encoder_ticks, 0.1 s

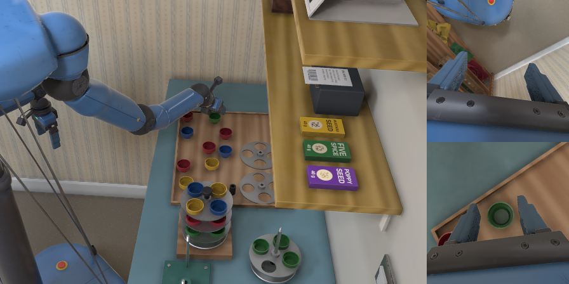R joints -10 35 49 10 -43 164, 763 -72 912, 63 23 -74, 35 -94 1, 62. L joints -5 -43 139 0 -95 5, 181 207 906, 1 0 -100, 0 100 0, 94. Torso joints 761. Base. Camera -373 -1149 2085, 55 52 -65, 71 -70 5
1938,2449,2600,2165,1560,3915,62,1993,1558,3628,2049,963,2102,94,761,0,0,2048

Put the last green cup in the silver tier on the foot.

1938,2456,2571,2170,1582,3908,62,1992,1558,3628,2048,962,2103,94,761,0,0,2048
